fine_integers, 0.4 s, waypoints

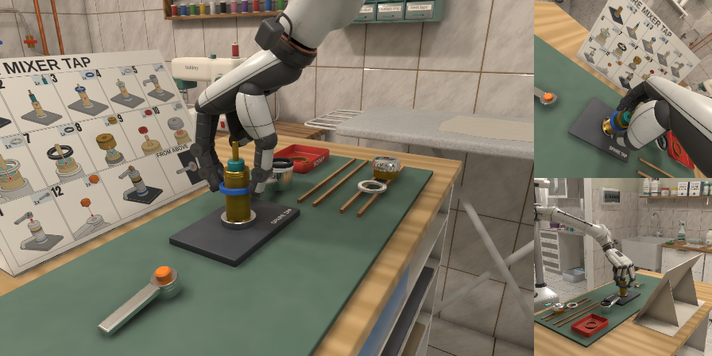R 603 356 91, -1 0 -100, 97 24 -1, 44, tips 22 33 177, 34 99 178, 9 98 178, -14 61 79, -31 59 72. Camera 182 697 296, 68 -65 -35, -69 -72 -2
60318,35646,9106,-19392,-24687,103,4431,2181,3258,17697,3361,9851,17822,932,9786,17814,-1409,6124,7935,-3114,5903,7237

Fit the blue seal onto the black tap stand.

60285,35623,5130,-19403,-24692,103,2941,2305,4778,17407,3280,9276,17718,917,9017,17564,-1428,6160,7886,-3051,5901,7244
